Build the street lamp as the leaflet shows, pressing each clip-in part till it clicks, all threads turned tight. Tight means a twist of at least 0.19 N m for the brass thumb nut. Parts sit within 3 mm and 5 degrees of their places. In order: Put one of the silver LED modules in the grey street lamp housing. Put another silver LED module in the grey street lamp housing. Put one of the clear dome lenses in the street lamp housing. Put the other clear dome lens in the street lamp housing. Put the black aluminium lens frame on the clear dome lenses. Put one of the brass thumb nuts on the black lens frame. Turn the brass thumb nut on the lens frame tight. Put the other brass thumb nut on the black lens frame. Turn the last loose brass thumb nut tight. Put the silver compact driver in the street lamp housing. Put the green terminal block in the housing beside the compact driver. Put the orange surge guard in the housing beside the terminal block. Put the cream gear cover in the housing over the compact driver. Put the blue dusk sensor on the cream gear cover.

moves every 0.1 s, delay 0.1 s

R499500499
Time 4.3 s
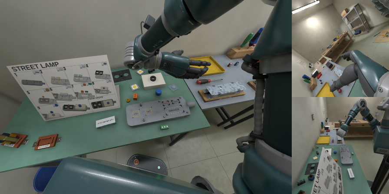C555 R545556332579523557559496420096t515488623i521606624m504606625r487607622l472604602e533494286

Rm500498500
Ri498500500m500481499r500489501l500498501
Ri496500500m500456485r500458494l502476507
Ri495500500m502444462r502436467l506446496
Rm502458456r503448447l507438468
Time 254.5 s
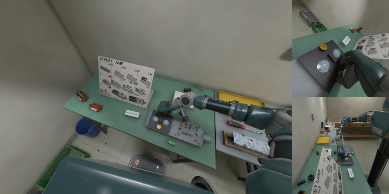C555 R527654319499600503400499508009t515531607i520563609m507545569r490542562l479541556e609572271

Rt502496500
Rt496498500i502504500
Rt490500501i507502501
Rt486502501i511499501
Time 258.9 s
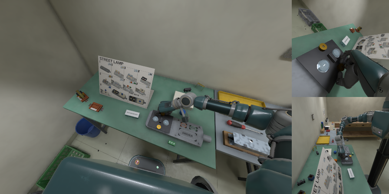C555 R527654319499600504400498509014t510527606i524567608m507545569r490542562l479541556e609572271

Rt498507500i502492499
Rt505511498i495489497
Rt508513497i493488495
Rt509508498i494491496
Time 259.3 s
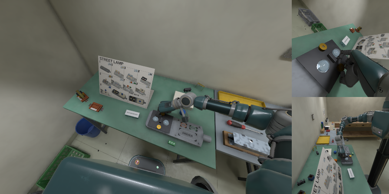C555 R527654319499600504400498509004t505534606i529560608m507545569r490542562l479541556e609572271

hold
Rt510507497i494491495
Rt509508495i493491494
Rt509508495
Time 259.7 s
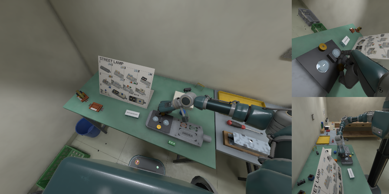C555 R527654319499600504400498509006t509533608i527561609m507545569r490542562l479541556e609572271

Rt509509495i494490494
Rt509509495i496489494
hold
Rt506510494
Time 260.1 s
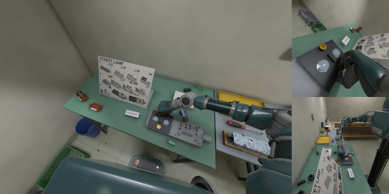C555 R527654319499600504400498509009t515531607i519564609m507545569r490542562l479541556e609572271

Rt503509495i501490495
Rt502503498i500497498
Rt502497499i499503499
Ri498504500
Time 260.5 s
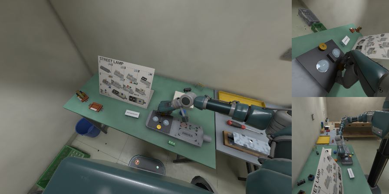C555 R527654319499600504400498509010t517530607i518564609m507545569r490542562l479541556e609572271

Rt501497500
Ri500502500
Rt499499500
Rt500499500i500499500
Ri499500500m500500501
Rt499499500i500501499m500499505r500500502l500500502
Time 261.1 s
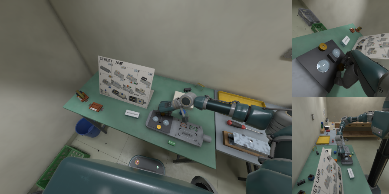C555 R527654319499600504400498509016t518526606i517568608m507545569r490542562l479541556e609572271

hold
Rt500504500i501496500r500498504l500498503
Rt500505500
Ri500495500
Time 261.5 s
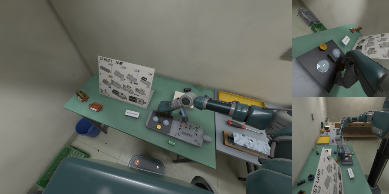C555 R527654319499600504400498509014t517527606i518567608m507544574r490541565l478540559e609572271

Rt500503500i500500499
R499500499t500500499i500497498r500500499
Rt500504498i501494497m500500497r500500497l501501498
Rt501507496i502490496
Rm500500497r500500497l501501497
Rt501509497i502490497m500500497r500500497
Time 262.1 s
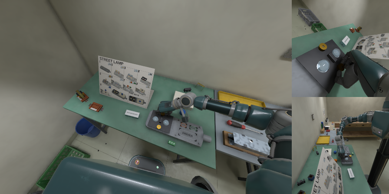C555 R527654319499600504400498509010t517529606i518564607m507544572r490540564l479540558e609572271

Rm500500497l501500498
Rm500500497r500500497l500500498
Rm500500497l500500498
hold
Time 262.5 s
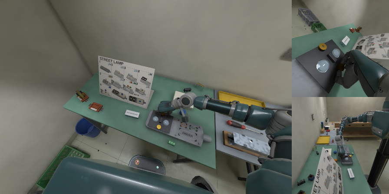C555 R527654319499600504400498509010t517529607i518564608m507544568r490540561l479540555e609572271

Rt501509496m500500497r500501497l500501498
hold
hold
Rm500501498r500501498l500501498
hold
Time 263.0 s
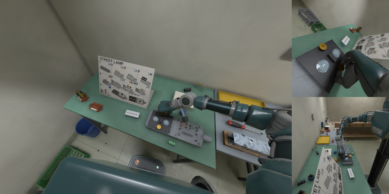C555 R527654319499600504400498509010t517529607i518564608m507544564r490541557l478541552e609572271

hold
Rr499502499
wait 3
Rt501509497i501492497m500500501r500500501l500500501
Rt500501499i500501499m500500502
Rt500497500i500505500m500500503r500499502l500499502
Rt497497500i503504500r500499502
Rt493498500i508501500m500500502r500499502l501499502
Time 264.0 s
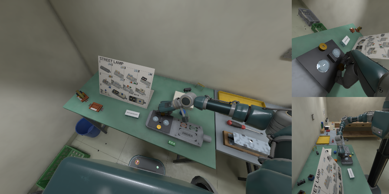C555 R528654319499600504400498509012t517529606i518566608m507545565r490543557l478542552e609572271

Rt489501500i511498500m500500502r500500502
Rt490503500i510496500l501500502
Rt495505500i504494500m500500502
Rt502509499i497491498r500500501
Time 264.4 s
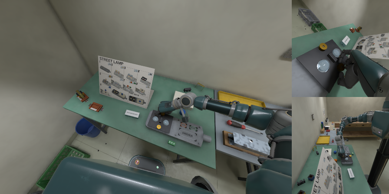C555 R527655319499600504400498509013t507528606i529566608m507545567r490542559l478541554e609572271

Rt507512497i494488496
Rt509510498i494490496
Rt509508497m500500501r500500501l500500501
Ri494491495
